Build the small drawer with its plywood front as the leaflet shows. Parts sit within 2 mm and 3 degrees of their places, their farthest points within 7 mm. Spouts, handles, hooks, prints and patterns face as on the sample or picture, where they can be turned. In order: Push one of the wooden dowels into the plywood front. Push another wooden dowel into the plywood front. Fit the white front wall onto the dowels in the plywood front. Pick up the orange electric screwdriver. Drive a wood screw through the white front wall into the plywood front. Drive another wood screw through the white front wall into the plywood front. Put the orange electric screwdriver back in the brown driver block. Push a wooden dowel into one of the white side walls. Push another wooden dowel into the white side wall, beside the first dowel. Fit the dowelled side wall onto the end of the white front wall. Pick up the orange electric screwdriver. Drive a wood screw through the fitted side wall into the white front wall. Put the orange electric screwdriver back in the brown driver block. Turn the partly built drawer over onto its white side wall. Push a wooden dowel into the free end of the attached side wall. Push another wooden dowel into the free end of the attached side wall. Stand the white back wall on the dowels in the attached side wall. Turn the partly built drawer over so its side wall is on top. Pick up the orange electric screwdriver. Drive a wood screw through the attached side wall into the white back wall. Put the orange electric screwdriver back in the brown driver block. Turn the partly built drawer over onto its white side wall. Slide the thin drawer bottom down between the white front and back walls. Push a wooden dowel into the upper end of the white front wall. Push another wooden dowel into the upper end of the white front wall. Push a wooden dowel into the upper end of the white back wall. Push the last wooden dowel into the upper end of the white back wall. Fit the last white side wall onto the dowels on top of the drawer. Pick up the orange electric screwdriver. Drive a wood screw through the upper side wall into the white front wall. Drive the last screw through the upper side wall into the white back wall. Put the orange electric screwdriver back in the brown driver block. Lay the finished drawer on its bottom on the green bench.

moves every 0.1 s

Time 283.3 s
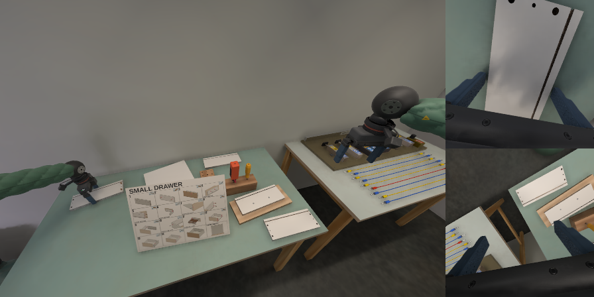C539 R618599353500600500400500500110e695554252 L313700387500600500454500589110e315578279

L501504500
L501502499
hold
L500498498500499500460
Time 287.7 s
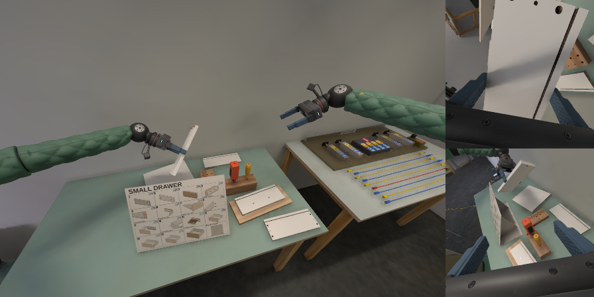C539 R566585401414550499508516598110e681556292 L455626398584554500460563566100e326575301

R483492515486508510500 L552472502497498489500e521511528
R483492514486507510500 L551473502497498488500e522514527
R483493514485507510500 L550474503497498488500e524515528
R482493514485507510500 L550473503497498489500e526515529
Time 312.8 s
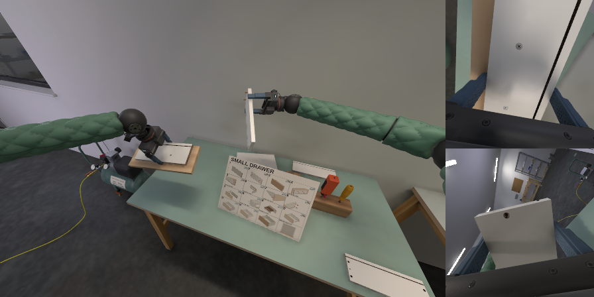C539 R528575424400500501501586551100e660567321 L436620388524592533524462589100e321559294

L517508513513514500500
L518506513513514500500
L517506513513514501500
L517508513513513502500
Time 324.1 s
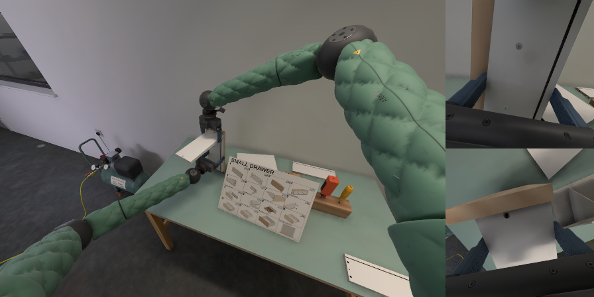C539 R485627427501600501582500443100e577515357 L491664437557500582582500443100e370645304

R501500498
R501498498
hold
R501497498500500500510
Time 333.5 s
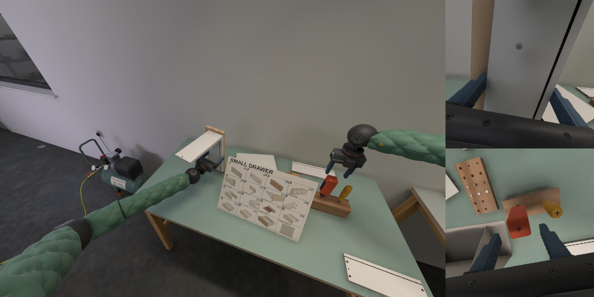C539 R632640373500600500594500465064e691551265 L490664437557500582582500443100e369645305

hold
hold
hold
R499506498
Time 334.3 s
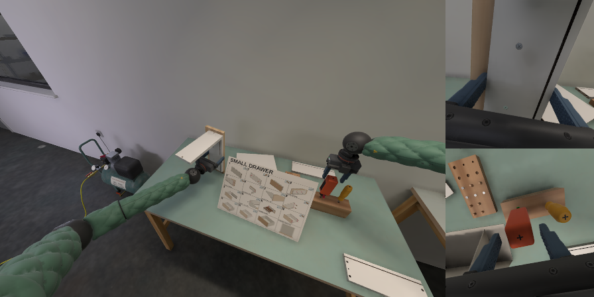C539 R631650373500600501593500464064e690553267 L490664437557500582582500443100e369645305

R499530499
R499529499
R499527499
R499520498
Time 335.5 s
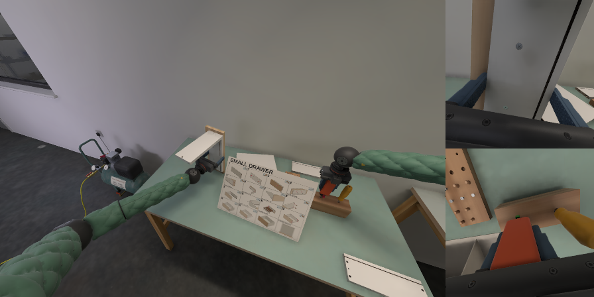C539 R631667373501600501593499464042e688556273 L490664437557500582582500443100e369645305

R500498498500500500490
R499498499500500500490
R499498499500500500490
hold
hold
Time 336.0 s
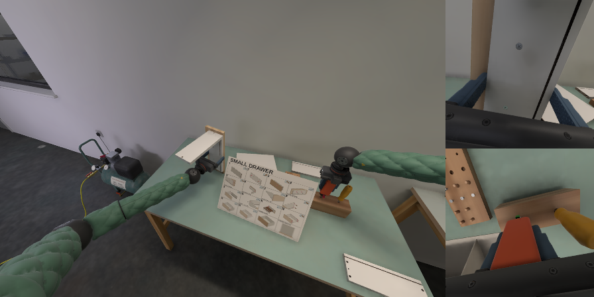C539 R631667373501600501593500464042e688556273 L490664437557500582582500443100e369645305

hold
hold
R499490499
R499481499
R499474498 L499497499
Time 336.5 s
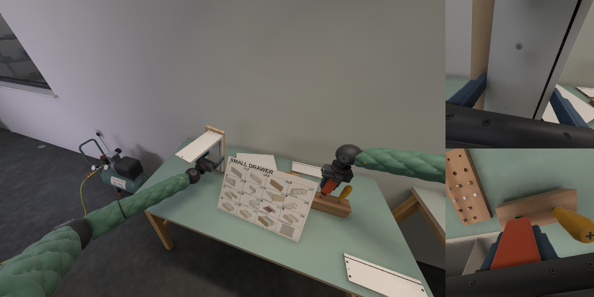C539 R631663373501600501593500464042e689556271 L490664437557500582582500443100e368645305

R498470498
R499468499
R499470500
R495472503
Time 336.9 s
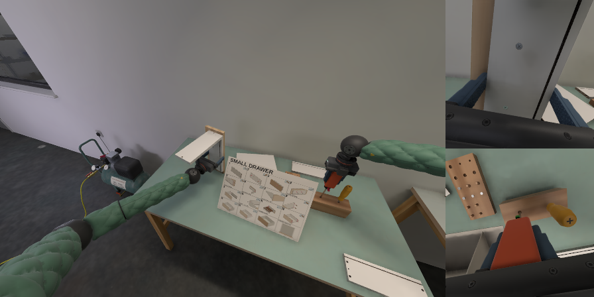C539 R631651373501600501593500464042e690554268 L490664437557500582582500443100e369645305

R489475509e494491518
R479484519e488489535
R470494528e482491549
R463500535e477494557
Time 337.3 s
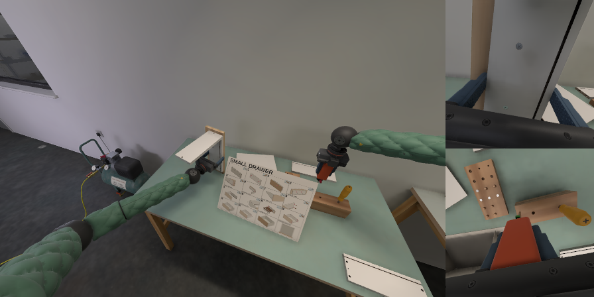C539 R622647383501600500593499464042e686551278 L490664437557500582582500443100e369646304

R462501537e474495557
R461501538e471496557
R461500537500500501500e469497555
R466500532
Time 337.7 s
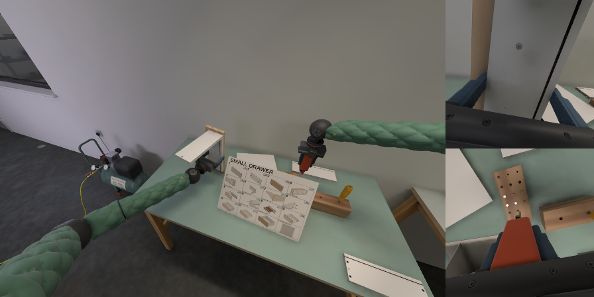C539 R606648399500600500593500464042e676548298 L490663437557500582582500443100e369644304

R473501525
R483503515
R492505507
R498504501
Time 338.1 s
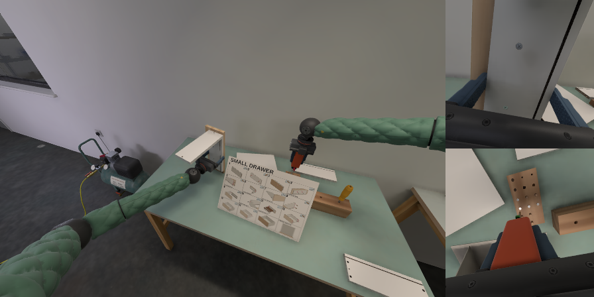C539 R600650404500600500593500464042e671548307 L491663437557500582582500443100e369644304

hold
hold
hold
R499503498
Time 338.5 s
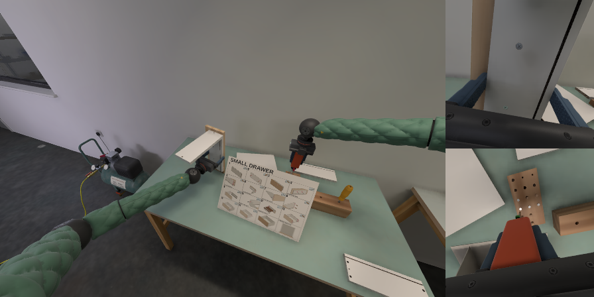C539 R600651405500600500593500464042e670549308 L491663437557500582582500443100e368644304

R499510498
R499515498
R500514499
R500510499
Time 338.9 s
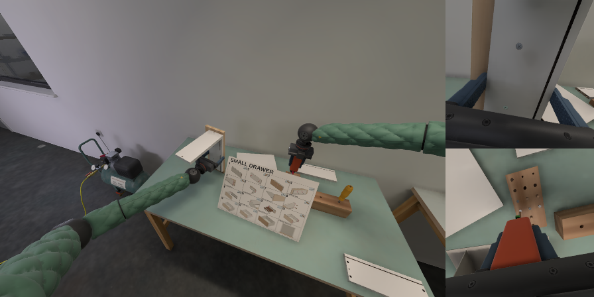C539 R600658405500600500593500464042e669552309 L491663437557500582582500443100e368644304

R499504498
R498501498
R499502498
hold
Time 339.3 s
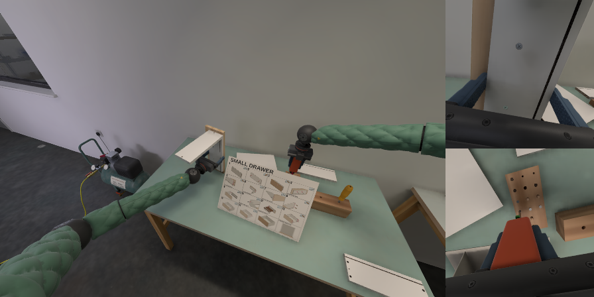C539 R600659405500600500593500464042e669553310 L491663437557500582582500443100e369644304

hold
R500492499e494498508
R499483499e496494505
R498474499e496492505
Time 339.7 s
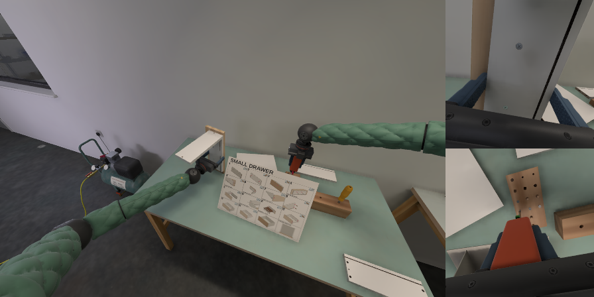C539 R600656405500600500593500464042e669551309 L491664437557501582582500443100e369644304

R497470498
R493466500
R489464501
R482458504
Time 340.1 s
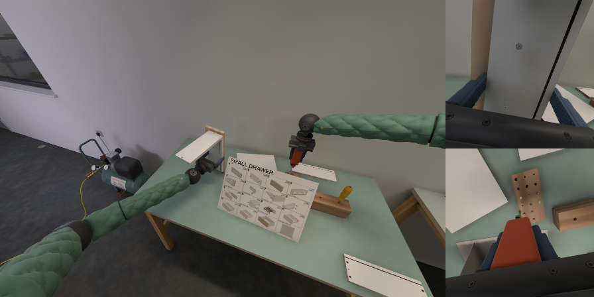C539 R597643405500600500593500464042e670547308 L491664437557500582582500443100e369645304

R476452505e486483516
R473448506e484479517
R473447506
R473447506
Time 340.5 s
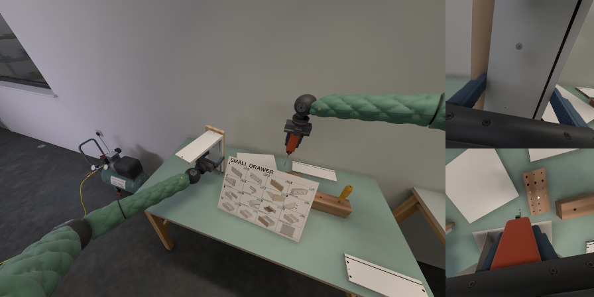C539 R588624408500600500593500464042e666538311 L491663437557500582582500443100e369645304

R473447506
R475449506e480481519
R474449506e479480519
R473448506e478481519
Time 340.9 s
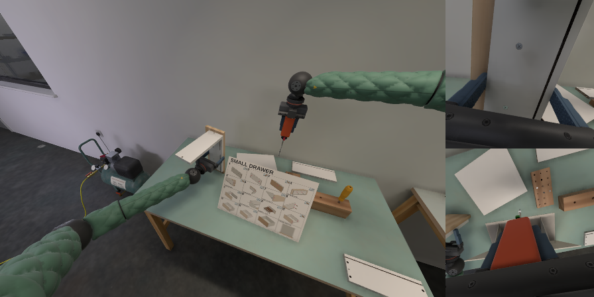C539 R576601411500600500593500464042e661530316 L491664437557500582582500443100e369645304

R472449506e476480519
R470451506
R466453508
R460460509
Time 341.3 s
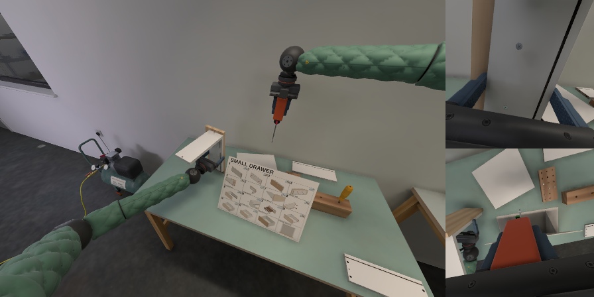C539 R565583415500600500593500464042e652520322 L491663437557500582582500443100e369645304

R455467511
R450477512e456488532
R448484513501500500500e454490532
R446490513e452495533
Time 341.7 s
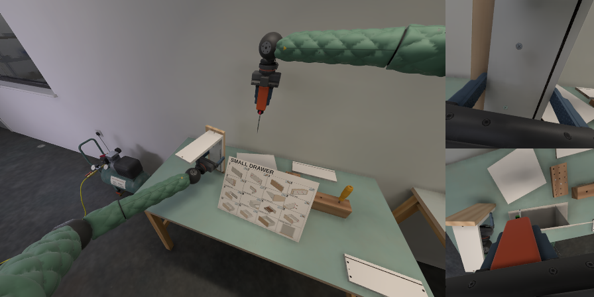C539 R545574420500600500593500464042e637514332 L491663437557500582582500443100e369645304

R445494513e449499533
R445498513e447502532
R446498514e447504530
R446497514e445505529
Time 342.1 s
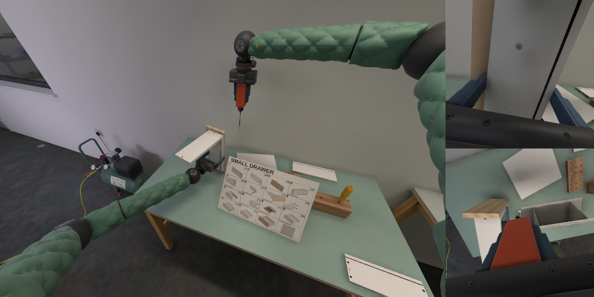C539 R519573427500600500593500464042e619512343 L491663436557500582582500443100e370645304

R446497513e443506527
R446497513e441507525
R447497513
R455497511
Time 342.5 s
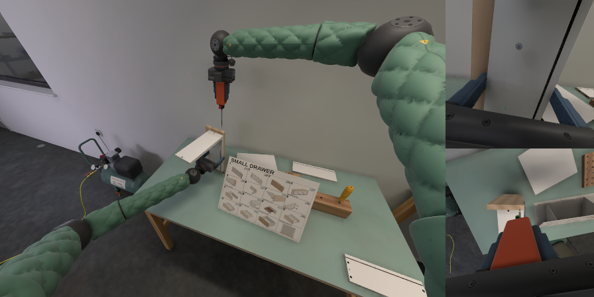C539 R497573434500600500593500464042e598512351 L491663436557500582582500443100e370645303

R464499508
R481503504
R493507501
R501505500
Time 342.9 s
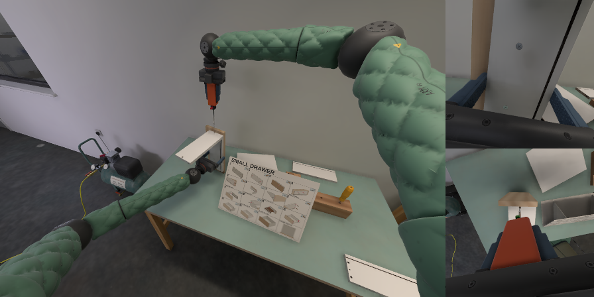C539 R489575436500600501593500464042e589514354 L492663436557500582582500443100e371645304

hold
R501498498
hold
hold
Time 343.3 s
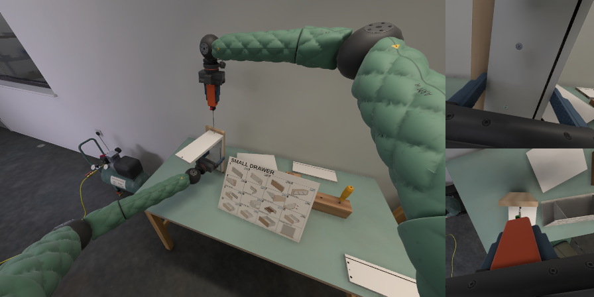C539 R488576436500600501593500464042e588514354 L491663436557500582582500443100e370645304

hold
hold
hold
R503497498
R504497498
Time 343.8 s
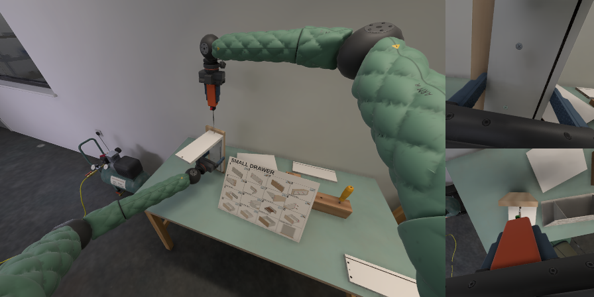C539 R489576436500600501593500464042e588514354 L491663436557500582582500443100e370644304

R504497498
hold
hold
hold
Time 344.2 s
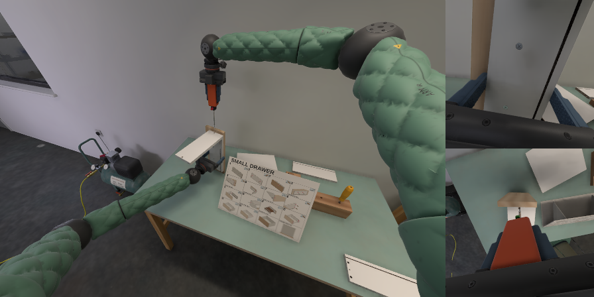C539 R489576436500600501593500464042e589514354 L491663436557500582582500443100e370644304

R500504498
R499510497501500499500
R499512497
R500509498
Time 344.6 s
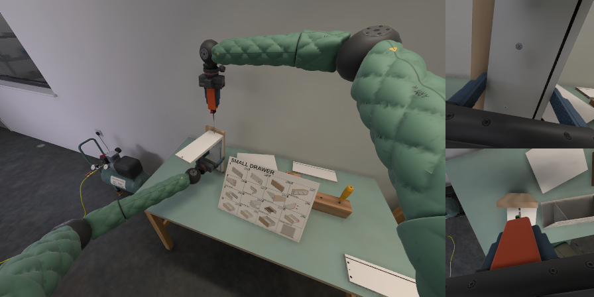C539 R489580435501600501593499464042e588516355 L491663436557500582582500443100e370644304

R501506499
R501503499
R501502498
R501501498
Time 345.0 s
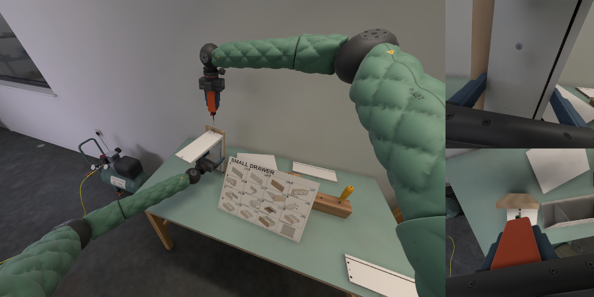C539 R488583435501600501593500464042e588517355 L491663436557500582582500443100e370644304

hold
hold
hold
hold
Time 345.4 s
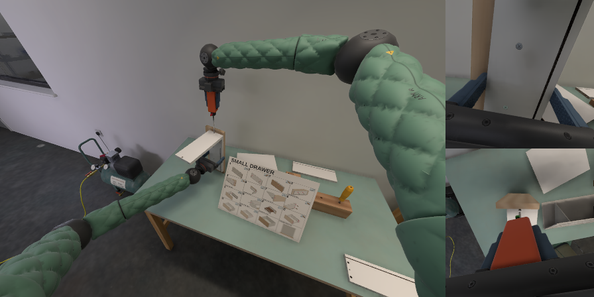C539 R488584435501600501593500464042e588517355 L491663436557500582582500443100e370644304

hold
R501498498
hold
hold
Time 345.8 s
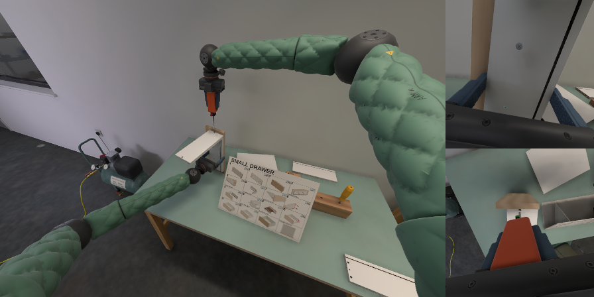C539 R488584435501600501593500464042e588517355 L491663436557500582582500443100e370644304

R501497498
hold
hold
R501500498
R501504498
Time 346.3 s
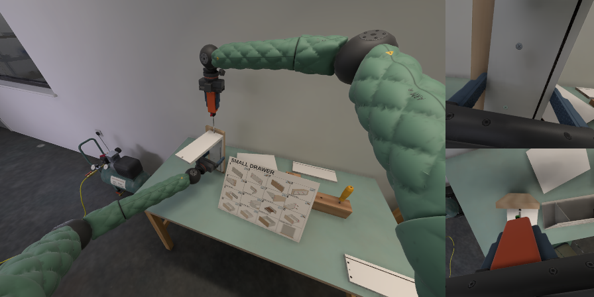C539 R488584435501600501593500464042e588518355 L491663436557500582582500443100e370644304

R502506499
R502505499
R501502498
R501501498
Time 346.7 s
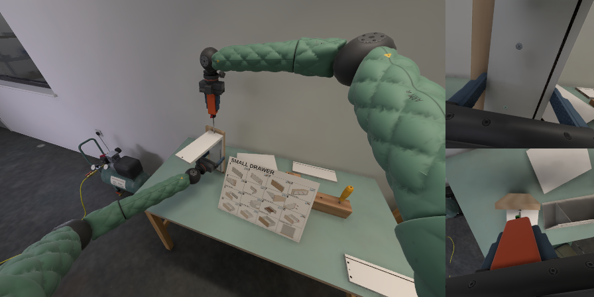C539 R488587435501600501593500464042e588519356 L491664436557500582582500443100e370645304

hold
hold
hold
R501502498
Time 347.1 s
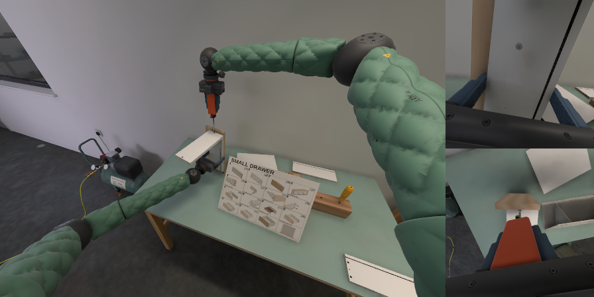C539 R488587436501600501593499464042e588519356 L491663436557500582582500443100e370645304

R501505498
R502508499
R502511499
R502513499
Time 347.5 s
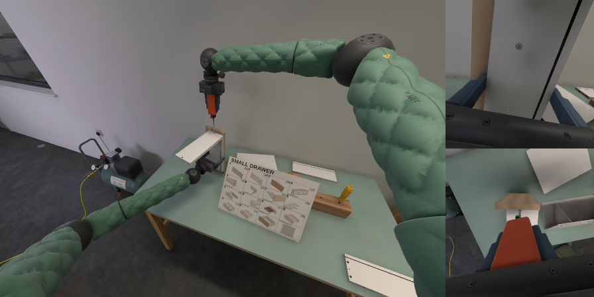C539 R488587436501600501593500464042e588519357 L491664437557500582582500443100e370645304

R502514499
R502515500
R502515500
R501516500
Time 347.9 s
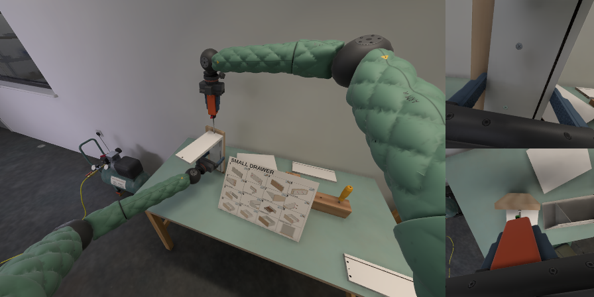C539 R488587437501600501593500464042e588520358 L491664438557500582582500443100e371645305

hold
hold
R502515499
R502515499
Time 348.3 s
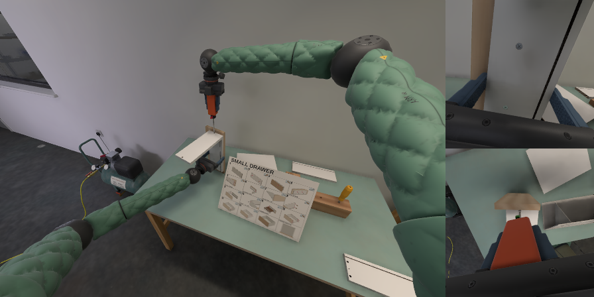C539 R488588437501600501594499465042e587520358 L491664438558500582582500442100e371645305

hold
R502515499
hold
R502515499
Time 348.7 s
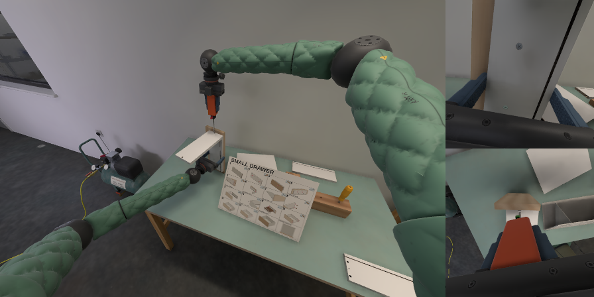C539 R488588437501600501594499465042e588520358 L491664438558500582582500442100e371645305

hold
hold
R502515499
hold
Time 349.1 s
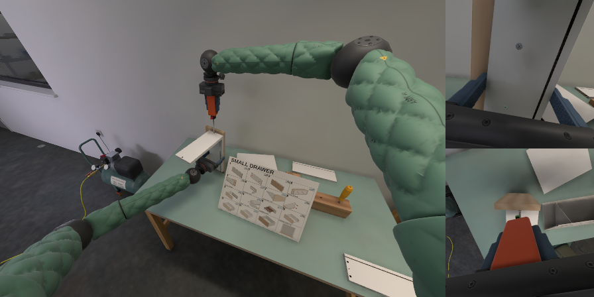C539 R488588437501600501594499465042e588521358 L491664437558500582582500442100e371645305

R502515499
hold
R502515499
R502515499
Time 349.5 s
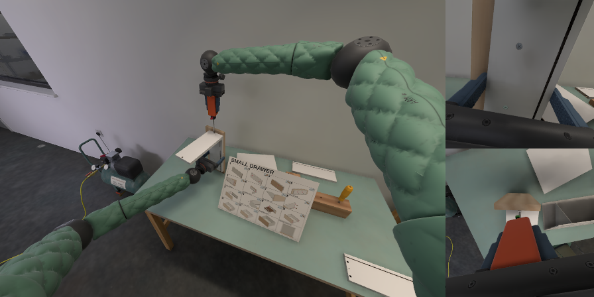C539 R488589437501600501594499465042e588521358 L491664437558500582582500442100e371645305

R502515499
R502516499
hold
hold
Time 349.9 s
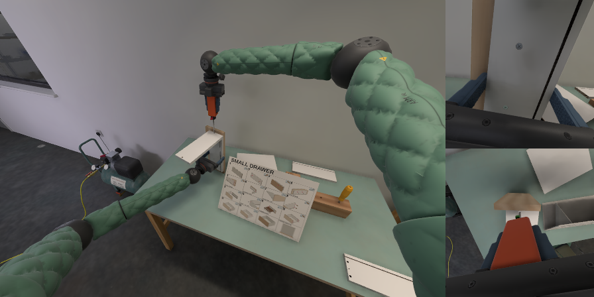C539 R488589437501600501594499465042e588521358 L491664437558500582582500442100e371645305

hold
R502515499
R502516499
hold
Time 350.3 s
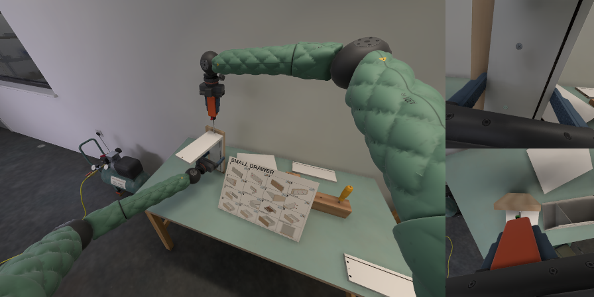C539 R488589436501600501594499465042e588521358 L491664437558500582582500442100e370645305

hold
hold
R502515500
R502516500
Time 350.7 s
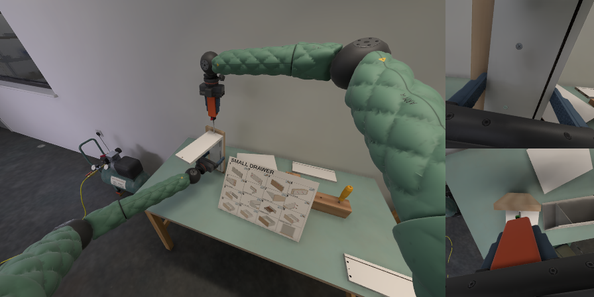C539 R488590437501600501594499465042e588521358 L491664437558500582582500442100e370645305

hold
hold
hold
R502516499
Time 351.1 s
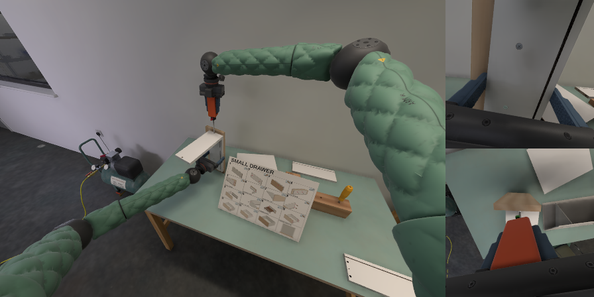C539 R488590437501600501594499466042e588522358 L491664437558500582582500442100e370645305

hold
hold
hold
R502508500
R502501499
